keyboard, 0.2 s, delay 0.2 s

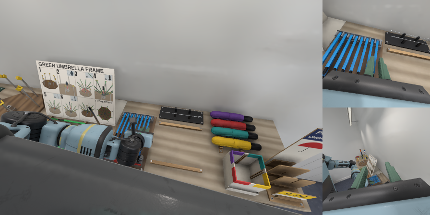R 326 99 246, -84 7 54, 54 -4 84, 51. L -76 573 351, 16 61 78, 98 0 -20, 13. Base. Head 14 49. Camera 638, 0 76 65, 100 0 0

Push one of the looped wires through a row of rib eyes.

R> x35 L> a2 e7
